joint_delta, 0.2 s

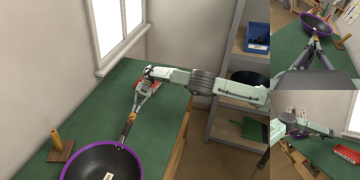R joints -26 111 123 78 115 115 27, 827 171 127, 1 95 -30, 91 12 40, 3. Torso joints 603. Base. Camera 508 853 845, 33 -72 -62, -92 -39 -4

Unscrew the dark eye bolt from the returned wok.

R496494489499509507216497 B500500500
